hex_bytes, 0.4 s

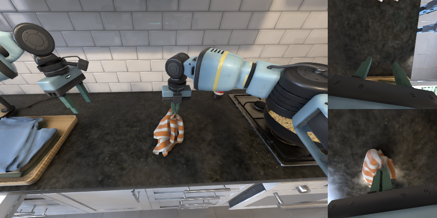R 49 371 400, 0 100 -1, 100 0 5, 3. L -297 278 336, 14 99 -2, -19 0 -98, 55. Base. Head 0 42. Camera 1410, 0 67 74, 100 0 0

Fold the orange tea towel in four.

9E783296B800800800FFF800800800800800800807800800800800800
